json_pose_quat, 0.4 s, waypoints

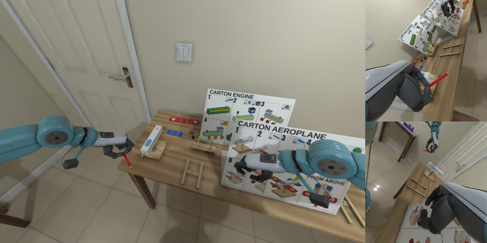R 373 -216 133, 3 5 -100, 47 88 5, 5, tips 18 32 106, 18 62 108, 7 44 74. L 431 251 149, 3 -4 -100, -64 77 -5, 0, tips 18 -37 106, 19 -53 108, 7 -44 66. Base. Head 3 41. Camera 160 5 570, 75 4 -66, 5 -100 0
{"right": {"position": [0.373, -0.216, 0.133], "rotation": [0.008, 0.242, 0.970, 0.025], "gripper": 0.005, "thumb": [0.018, 0.032, 0.106], "index": [0.018, 0.062, 0.108], "middle": [0.007, 0.044, 0.074]}, "left": {"position": [0.431, 0.251, 0.149], "rotation": [0.009, -0.341, 0.940, -0.024], "gripper": 0.000, "thumb": [0.018, -0.037, 0.106], "index": [0.019, -0.053, 0.108], "middle": [0.007, -0.044, 0.066]}, "base": [0.000, 0.000, 0.000], "head": [0.050, 0.719]}

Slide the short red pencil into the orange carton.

{"right": {"position": [0.373, -0.217, 0.133], "gripper": 0.006, "middle": [0.006, 0.044, 0.074]}, "left": {"position": [0.430, 0.251, 0.149], "thumb": [0.018, -0.039, 0.105], "index": [0.019, -0.050, 0.106]}, "base": [-0.020, -0.096, 0.003]}
